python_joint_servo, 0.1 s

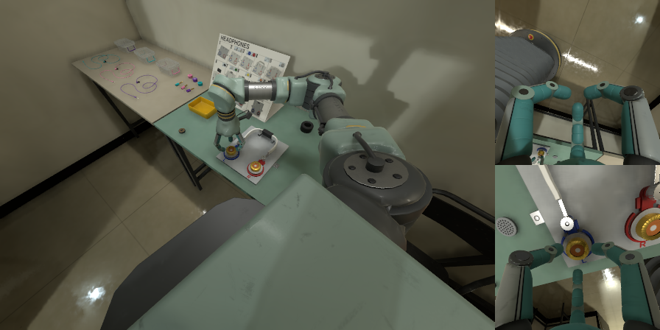R joints 70 54 -77 107 -138 110 55, 466 -294 66, 0 0 -100, -78 62 0, 50, tips 0 -33 146, 29 16 146, -28 17 146. L joints 74 80 -60 134 -127 128 74, 314 370 200, 0 0 -100, 43 91 0, 22, tips 0 19 133, 17 -10 132, -17 -9 133. Torso joints 360. Base. Head -41 55. Camera 79 -47 583, 42 -37 -82, -66 -75 0
right.servo_j([1.221, 0.938, -1.341, 1.864, -2.400, 1.918, 0.955])
right.gripper.move(0.050)
right.move_thumb(0.000, -0.033, 0.146)
right.move_index(0.029, 0.016, 0.146)
right.move_middle(-0.028, 0.017, 0.146)
left.servo_j([1.295, 1.402, -1.048, 2.347, -2.221, 2.227, 1.287])
left.gripper.move(0.022)
left.move_thumb(0.000, 0.019, 0.133)
left.move_index(0.017, -0.010, 0.132)
left.move_middle(-0.017, -0.009, 0.133)
torso.move(0.360)
base.move(0.000, 0.000, 0.000)
head.move(-0.718, 0.967)

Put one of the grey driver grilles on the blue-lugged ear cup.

right.servo_j([1.294, 0.946, -1.339, 1.883, -2.376, 1.988, 0.930])
right.gripper.move(0.051)
right.move_thumb(0.000, -0.032, 0.146)
right.move_index(0.029, 0.017, 0.146)
right.move_middle(-0.029, 0.017, 0.146)
left.move_thumb(0.000, 0.018, 0.133)
left.move_middle(-0.016, -0.009, 0.133)
head.move(-0.716, 0.967)
